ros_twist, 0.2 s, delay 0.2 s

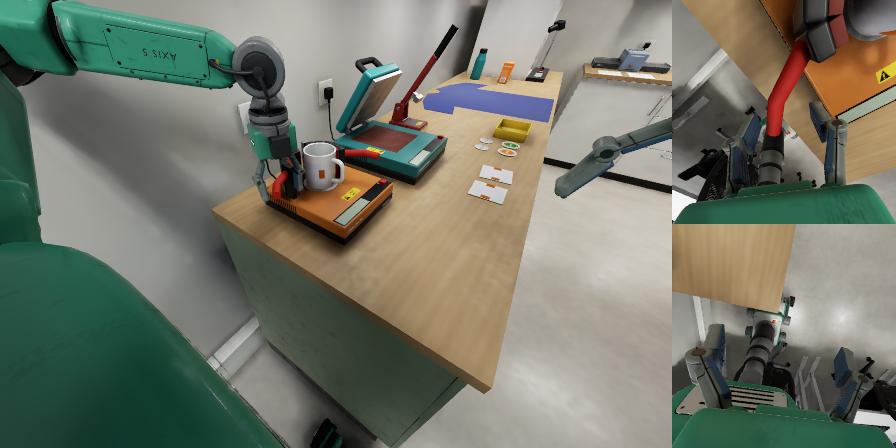R 399 -69 286, 0 0 -100, 0 -100 0, 116. L 389 403 136, 0 0 -100, 92 -40 0, 61. Camera 110 56 419, 61 45 -66, 60 -80 0

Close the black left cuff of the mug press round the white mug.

right_twist: {linear: {x: 0.001, y: -0.006, z: -0.001}, angular: {x: 0.00, y: 0.00, z: 0.00}}
right_gripper: {position: 0.116}
left_twist: {linear: {x: 0.160, y: -0.128, z: 0.000}, angular: {x: 0.00, y: -0.05, z: 0.47}}
left_gripper: {position: 0.061}
